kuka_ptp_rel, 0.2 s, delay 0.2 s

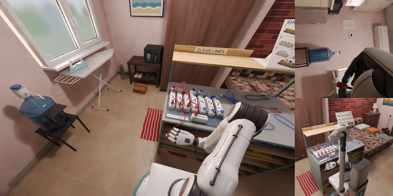R joints 29 57 119 33 110 100, 452 96 754, 54 73 -42, -51 68 52, 1, tips 25 50 155, 26 82 157, 9 61 106, -14 57 93, -31 56 84. Torso joints 470. Base. Head 14 43. Camera 22 175 1541, 71 17 -69, 23 -97 0

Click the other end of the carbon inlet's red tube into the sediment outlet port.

GRIP(0.3)
SET_thumb({thumb_x 1.0, thumb_y 7.7, thumb_z -4.2})
SET_index({index_x 1.0, index_y -6.2, index_z -3.5})
SET_middle({middle_x 0.0, middle_y -1.1, middle_z -4.1})
SET_ring({ring_x 0.5, ring_y -0.2, ring_z -4.0})
SET_little({little_x 0.7, little_y 0.0, little_z -4.1})
